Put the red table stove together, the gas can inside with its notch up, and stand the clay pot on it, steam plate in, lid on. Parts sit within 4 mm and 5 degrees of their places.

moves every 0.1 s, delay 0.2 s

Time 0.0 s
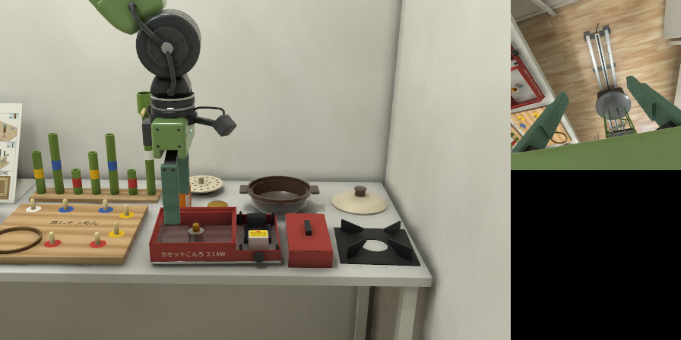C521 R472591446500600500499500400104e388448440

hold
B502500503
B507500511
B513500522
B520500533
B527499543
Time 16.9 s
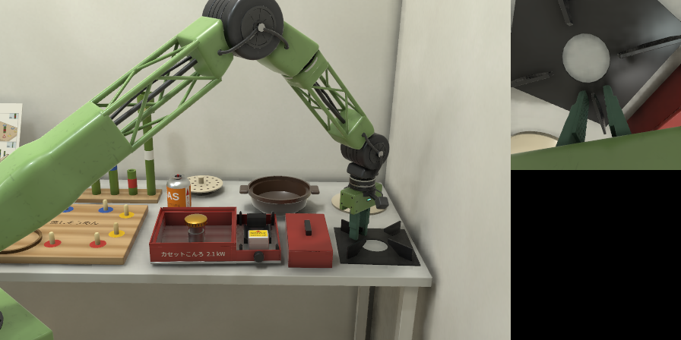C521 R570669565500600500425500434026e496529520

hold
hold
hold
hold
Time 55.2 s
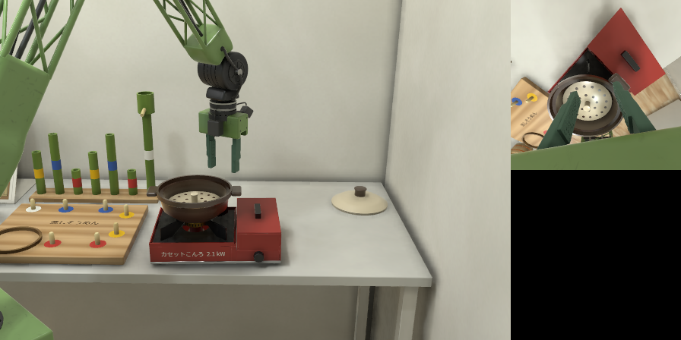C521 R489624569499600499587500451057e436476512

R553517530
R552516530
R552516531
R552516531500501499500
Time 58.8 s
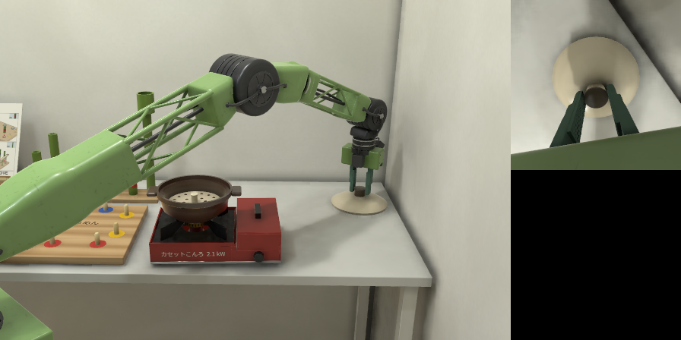C521 R580662621500600500586500448036e496564550

hold
R500491500
R498482499
R488471493
R476466486
R466464480
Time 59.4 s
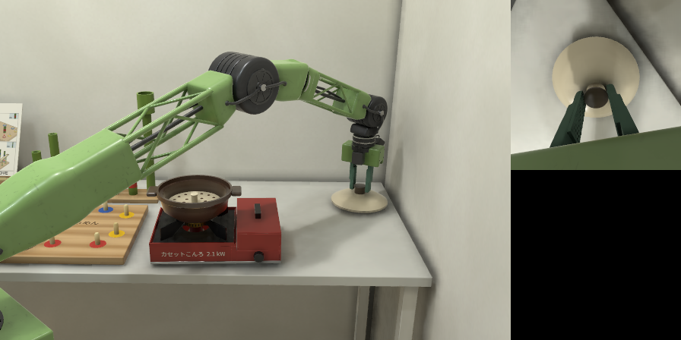C521 R580657621500600500586500448036e494557548

R460468477500499500500
R456470474
R453469472
R450471471
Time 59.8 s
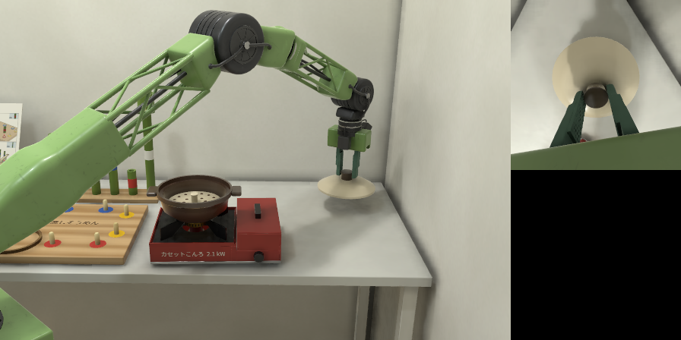C521 R564643612501600501586499449036e482530541

R448473470
R448476470499499501500
R448479469
R447481469500499501500
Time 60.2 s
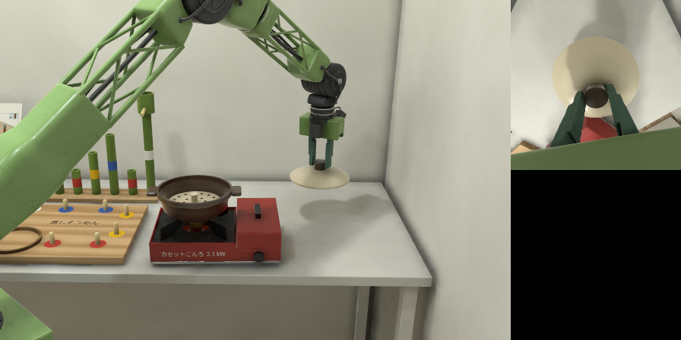C521 R542631599501600501586499449036e466506531

R446480469
R447480469
R447481470
R447483469499499500500
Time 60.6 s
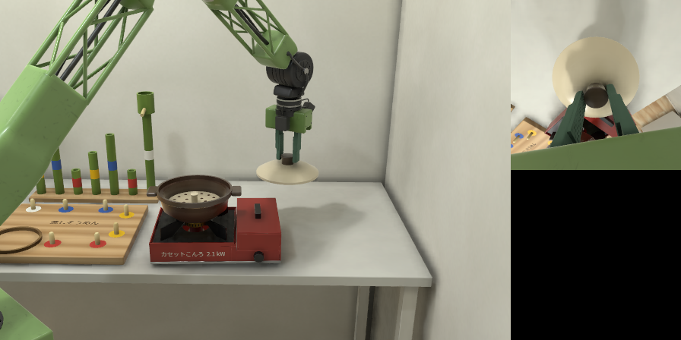C521 R519623586501600501587500450036e450488520

R446485469
R445489469
R445492468500499501500
R446495468
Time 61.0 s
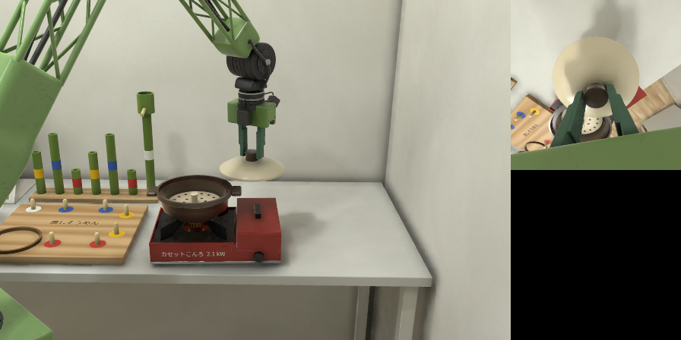C521 R495617572501600501587499451036e433474509

R448497470
R458502476
R472506484
R485507492
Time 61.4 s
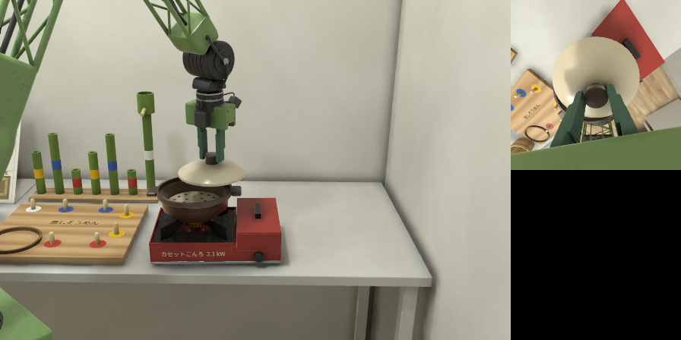C521 R472615559501600501587500452036e420466500

R494505497
hold
hold
R500499500
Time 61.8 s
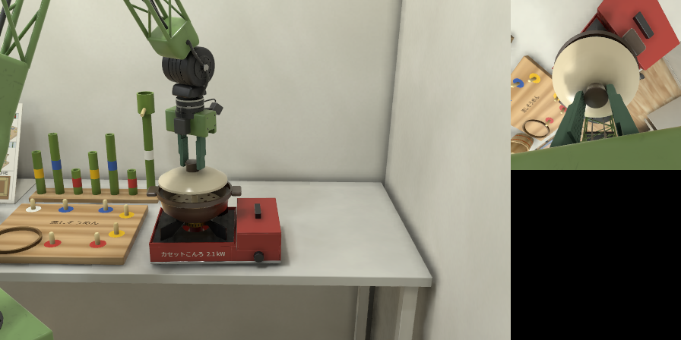C521 R466618555500600501588500452036e419465500

hold
hold
R501504500
R501510501
R501512501
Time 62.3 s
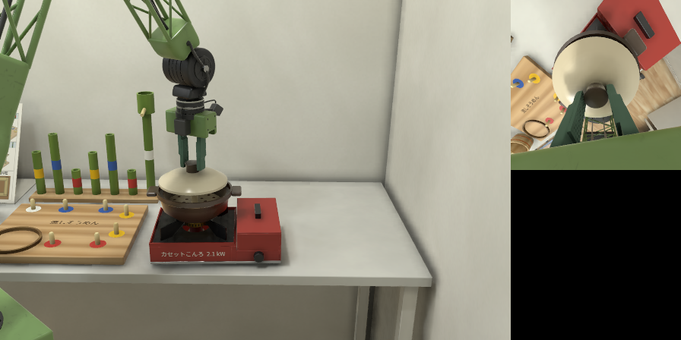C521 R466619556500600501588500452036e419466500

R500511500
R500508499
R500506500499500500512
R500502500
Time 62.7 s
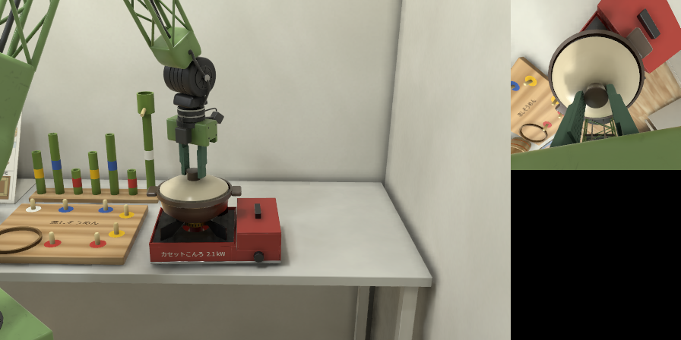C521 R466625556500600500588500452036e422468503

hold
hold
hold
hold
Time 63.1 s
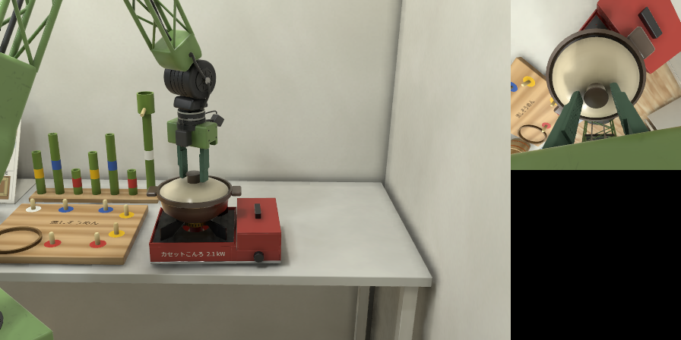C521 R466625556500600500588500452048e423468504

R500494500
R499487499500500500540
R495476494500500500540
R491467490500500500540
R485461482500500500540
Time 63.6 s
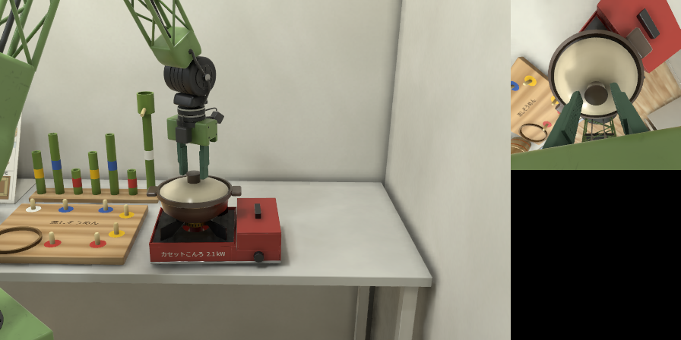C521 R466621555500600500588500452050e419465500

R481463478500500500536
R483470480
R489479486
R494488492
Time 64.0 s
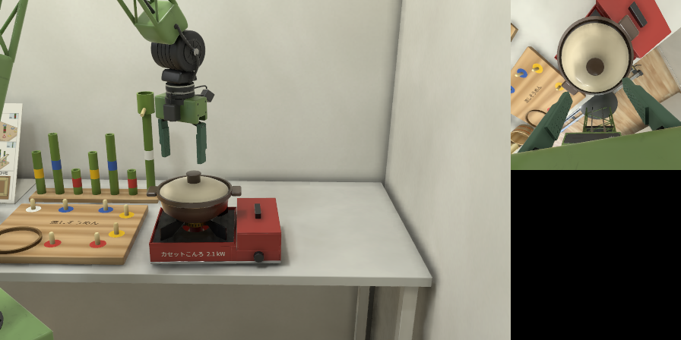C521 R459605548501600500588499452103e406458485

R496494496
hold
hold
hold
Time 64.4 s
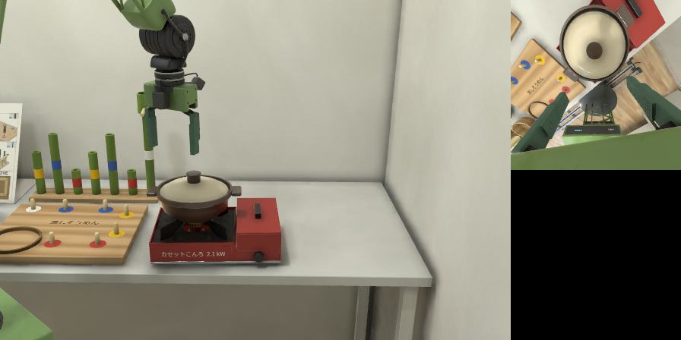C521 R457600544501600500588499452104e403456481

hold
hold
hold
hold
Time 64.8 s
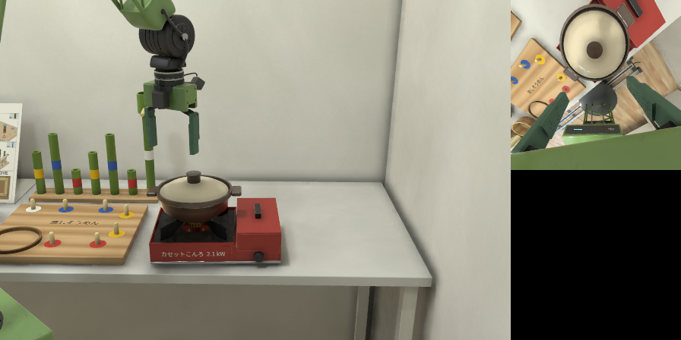C521 R457600544501600500588499452104e403456481

hold
hold
hold
hold
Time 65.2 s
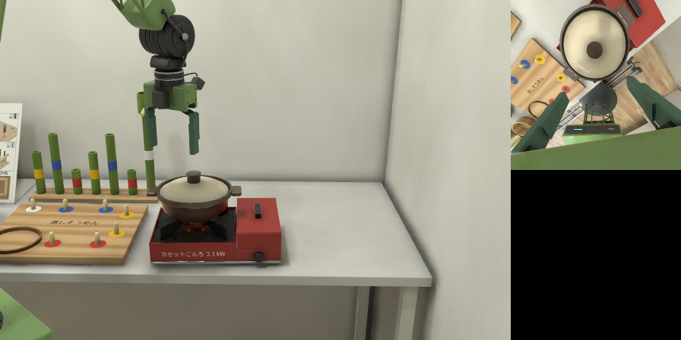C521 R457600544501600500588499452104e403456481

done
